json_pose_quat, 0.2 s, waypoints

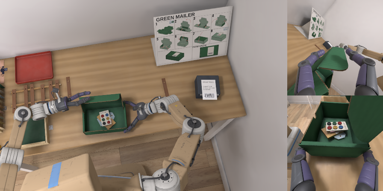R 422 -174 38, 6 83 -55, 100 -7 0, 126, tips 0 -81 142, 0 79 143. L 493 -25 237, 13 -99 5, -66 -5 75, 57, tips 0 37 146, 0 -37 147. Base. Camera 11 -199 1438, 34 -7 -94, -19 -98 0
{"right": {"position": [0.422, -0.174, 0.038], "rotation": [0.323, -0.643, -0.600, -0.349], "gripper": 0.126, "thumb": [0.000, -0.081, 0.142], "index": [0.000, 0.079, 0.143]}, "left": {"position": [0.493, -0.025, 0.237], "rotation": [0.661, 0.658, -0.199, 0.300], "gripper": 0.057, "thumb": [0.000, 0.037, 0.146], "index": [0.000, -0.037, 0.147]}, "base": [0.000, 0.000, 0.000]}

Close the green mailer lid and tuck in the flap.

{"right": {"position": [0.422, -0.176, 0.039], "rotation": [0.323, -0.644, -0.600, -0.348], "thumb": [0.000, -0.077, 0.144], "index": [0.000, 0.072, 0.146]}, "left": {"position": [0.493, -0.026, 0.237], "rotation": [0.661, 0.658, -0.200, 0.301], "gripper": 0.058}}
